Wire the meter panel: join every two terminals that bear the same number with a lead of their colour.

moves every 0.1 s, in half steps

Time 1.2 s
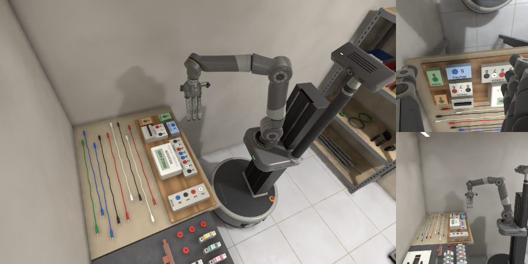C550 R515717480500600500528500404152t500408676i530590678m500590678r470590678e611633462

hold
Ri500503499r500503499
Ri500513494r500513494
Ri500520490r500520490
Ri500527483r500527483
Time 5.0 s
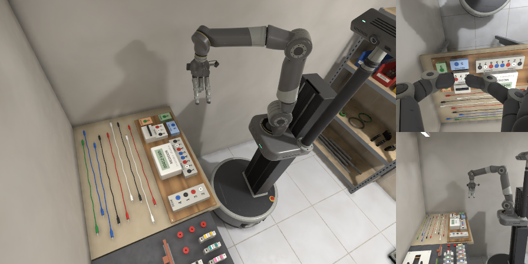C550 R521684482500600500528500404016t500476656i530621661m500516657r470621661e617600462

R500462500m500507503e500460500
R500460500e500460500
R500460500e500460500
R500462500e500460500
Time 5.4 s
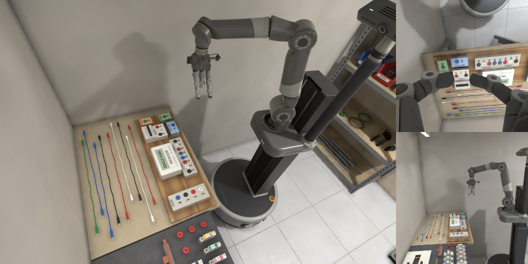C550 R521674482500600500528500404024t500475658i530625657m500522660r470625657e617591462

R500460500e500460500
R500460500e500460500
R500458500e500460500
R500462500e500460500
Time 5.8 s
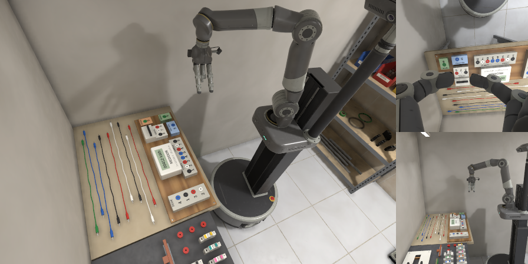C550 R521665482500600500528500404024t500475658i530625657m500522660r470625657e617582462

R500462500e500460500
R500460500e500460500
R500458500e500460500
R500460500e500460500
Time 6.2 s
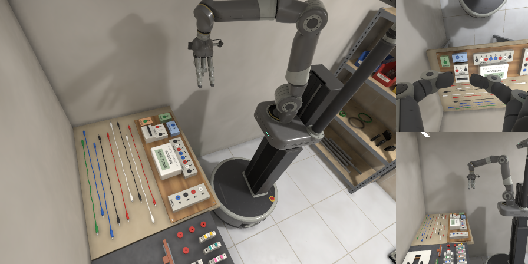C550 R521657482500600500528500404024t500475658i530625657m500522660r470625657e617573462

R500460500e500460500
R500460500e500460500
R500462500e500460500
R500462500e500460500
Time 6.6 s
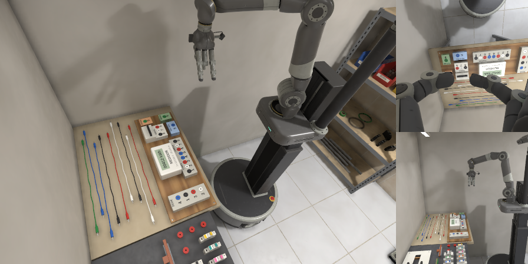C550 R521649482500600500528500404024t500475658i530625657m500522660r470625657e617564462

R500460500e500460500
R500460500e500460500
R500466500e500460500
R500474500e498462499
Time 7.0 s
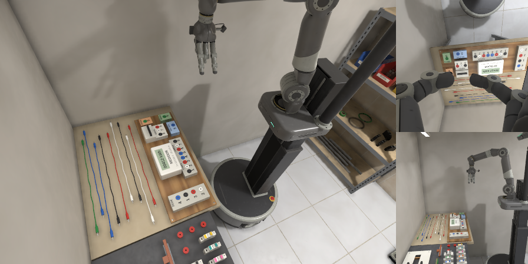C550 R521639482500600500528500404024t500475658i530625657m500522660r470625657e617555462

R500482500e498474499
R500490500e500488500
hold
hold
hold
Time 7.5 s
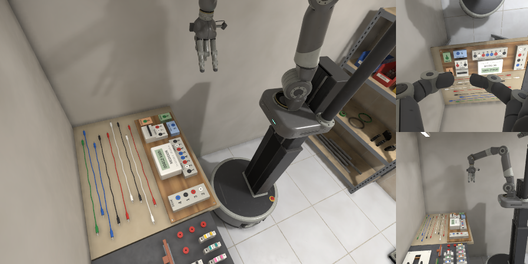C550 R521637482500600500528500404024t500475658i530625657m500522660r470625657e616551462

B497500500
B489500500
B479500500
R507496503 B470500500
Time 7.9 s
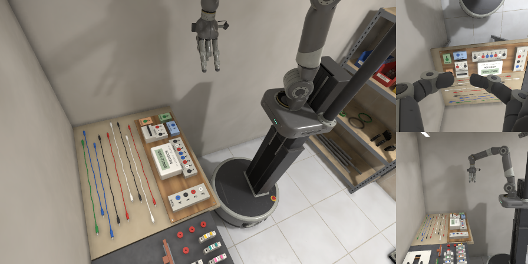C550 R525637483500600500528500404024t500475658i530625657m500522660r470625657e621551463

B461500500
B453500501
B447500501
B442500501
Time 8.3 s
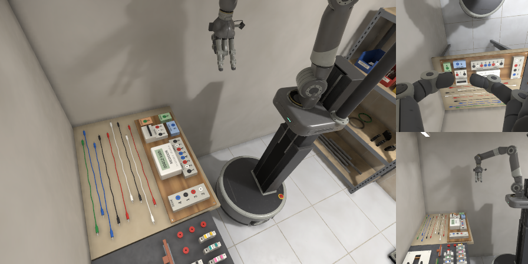C550 R545637489500600500528500404024t500475658i530625657m500522660r470625657e640551469

B438500500
B435500500
B434500500
B433500501
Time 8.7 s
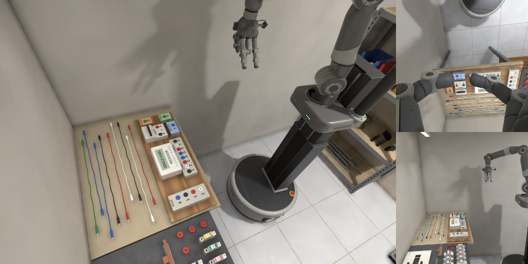C550 R573637497500600500528500404024t500475658i530625657m500522660r470625657e668551477

B435500501
B439500501
B443500500
B449500500
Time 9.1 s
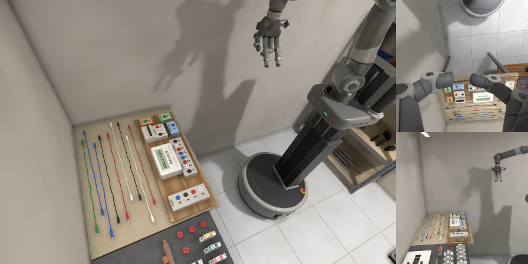C550 R599637505500600500528500404024t500475658i530625657m500522660r470625657e695551485

B456500500
B464500500
B472500500
B481500500
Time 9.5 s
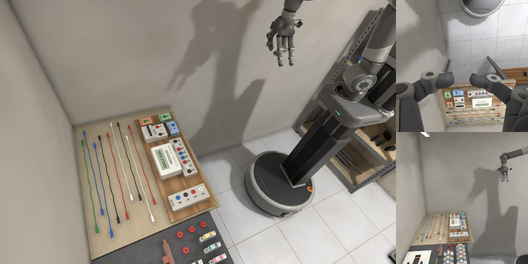C550 R616636509500600500528500404024t500475658i530625657m500522660r470625657e711551489

B491500500
B504500495
B519500484
B534499470
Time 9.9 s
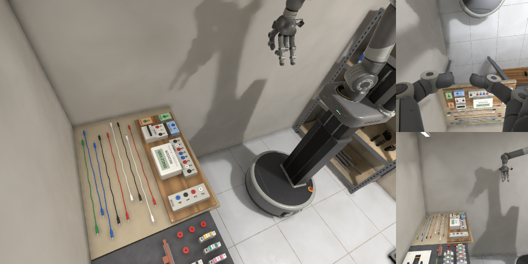C550 R615636511500600500526500404024t500475658i530625657m500523660r470625657e710551490

B545498458
R495502503 B552498452
B554498451
B551498453
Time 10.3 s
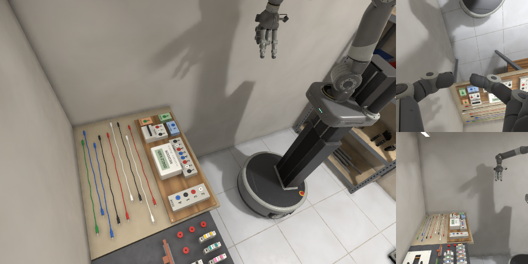C550 R597637525500600500513500401024t500475658i530625657m500523660r470625657e688551490

B542498460
B530499473
B515499488
R506496497
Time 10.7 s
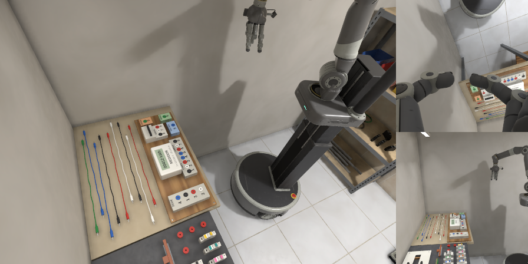C550 R586637535500600500504500400024t500475658i530625657m500523660r470625657e675551492

B500500500
B501500498
B503500497
B504500496
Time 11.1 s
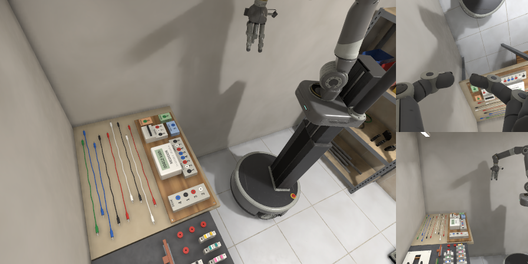C550 R587636535500600500503500400024t500475658i530625657m500523660r470625657e674551492

B505500495
B506500494
B507500494
B508500493
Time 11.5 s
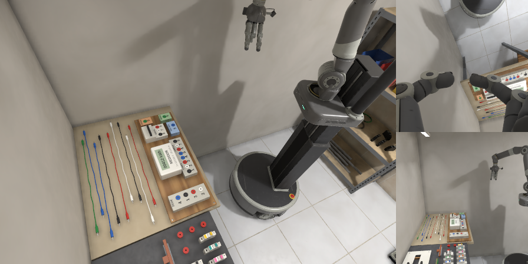C550 R585636537500600500501500400024t500475658i530625657m500523660r470625657e672551492

B508500492
B509500492
B509500492
B510500491
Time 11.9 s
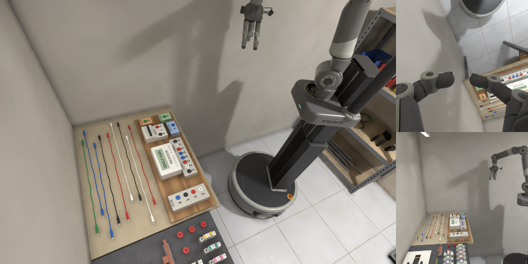C550 R583636540500600500499500400024t500475658i530625657m500523660r470625657e668551493

B510500491
B510500491
B510500490
B511499490
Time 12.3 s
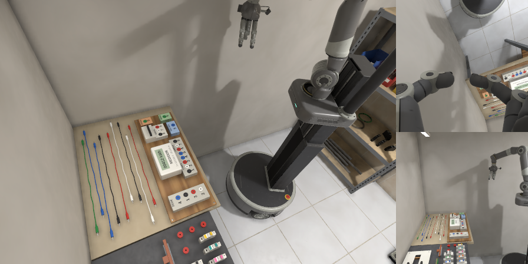C550 R580636544500600500496500400024t500475658i530625657m500523660r470625657e664551494

B511500491
B510500492
B509500491
B509499491
